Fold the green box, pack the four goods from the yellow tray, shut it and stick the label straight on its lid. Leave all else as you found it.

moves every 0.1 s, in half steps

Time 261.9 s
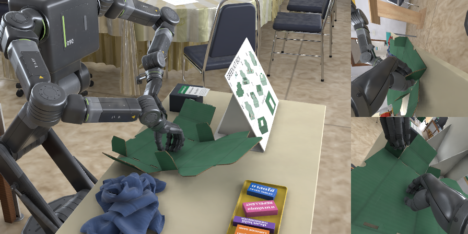C527 R491714605500600500560500580014t516535622i520561624m504565624r488567622l472570610e412646551 L486706649552577463558500581002t515462625i521443625m504446626r488443621l472443609e487647760

Rt499493502m500502501 Lt500495500i500504500m500505500r500504500l500505500
Lt500500499i500505500m500501499r500504500
Lt500500499i500505500r500504500
L502498498504500504500t501488496i499503498m501504498r500507500l501504500
L504496496509500513500t503472489i499510495m501508497
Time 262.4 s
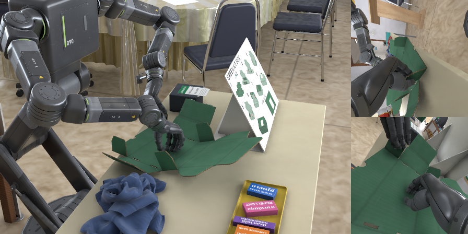C527 R491714605500600500560500580015t516534623i520561624m504566624r488567622l472570610e412646551 L486705649550579464558500581000t515461624i521446625m504448625r488450622l472448609e488647759

L505494491514500521500t505460479i498517491m501512495
L507492487516500522500t506459476i498520490m501513493r501506497
L509494485517500524500i496519490r501508496
L510494483517500524500t505459476
L514494482517498524500r502507497
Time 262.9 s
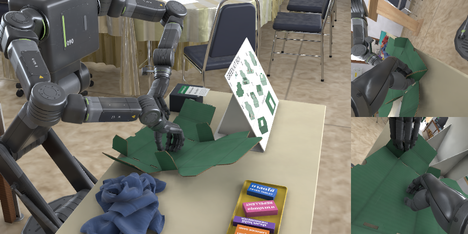C527 R491714605500600500560500580015t515534623i520561624m504566624r488567622l472570610e412646551 L487704647532592477559500581000t515460625i522448624m505449625r486450622l473450609e496638751

L516496482516498522500i498517491
L520496482516498522500
L526498479517498524500
L530500477514498523500
L530504475512500517500
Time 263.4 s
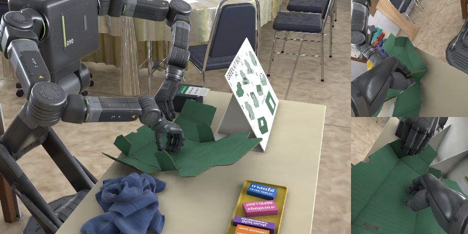C527 R492713605500600500560500580017t514532623i520562624m504566625r488567622l472570610e412646551 L491703644513599491559500581000t516460625i518449624m505449625r488449622l473450609e501634741

L532508475509500513500
L534514474507498511500t505459476i502515492r501509495
L534520474507496511500
L532528475507498511500e504514457
L528534477507498511500
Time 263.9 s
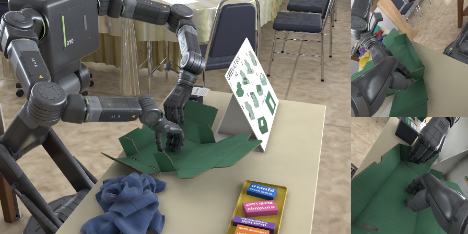C527 R492713605500600499560500580021t513530624i520564625m504567625r488567622l472570610e412646551 L499706638502600498559500581000t516460625i517449623m505449625r487450622l473450609e503636731

L524540481509498511500
L515538486507498507500t503459476i503515493
hold
L498516500
L496512502500500500500
